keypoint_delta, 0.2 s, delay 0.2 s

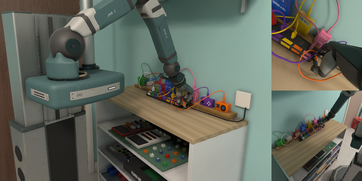R 247 357 1135, -4 100 8, 88 0 47, 4, tips 18 33 107, 19 59 109, 7 45 63. Base. Camera 376, 0 24 97, 100 -1 0

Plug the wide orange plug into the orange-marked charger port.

R514479470505500503498500497t502516492i503483490m500500500
